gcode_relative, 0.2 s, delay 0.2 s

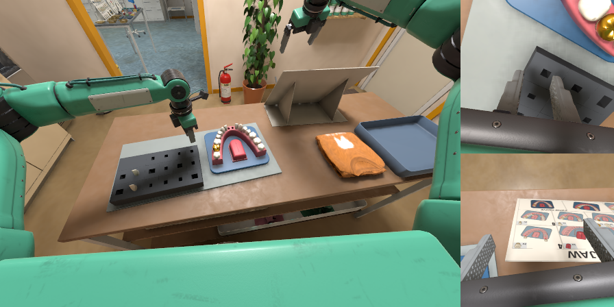R 821 -308 341, 42 -4 -91, 23 -96 15, 110. L 572 126 113, 2 0 -100, -88 -47 -1, 33. Base. Camera 132 -5 547, 62 -4 -78, -6 -100 0

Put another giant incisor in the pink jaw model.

T1 G91 G1 X0.0 Y0.4 Z0.1
T2 G91 G1 X-24.4 Y40.0 Z-3.3 A0.2 B-0.4 C-4.0 S33.5
